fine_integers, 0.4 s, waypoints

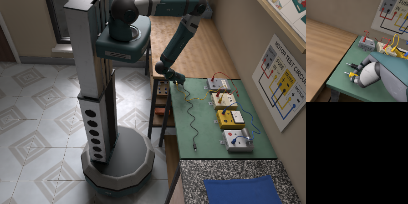R 332 229 816, -5 41 -91, 99 11 0, 0, tips 15 35 124, 16 56 125, 7 44 69. Base. Camera 303 -863 1762, -7 68 -73, 98 19 8
33205,22875,81569,-18689,-20837,-3983,0,1490,3511,12370,1603,5643,12502,659,4351,6854,0,0,0

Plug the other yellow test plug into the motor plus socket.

33790,22476,83569,-18597,-21437,-4038,1,1834,6405,11067,2193,2885,11110,659,4351,6554,1,0,1
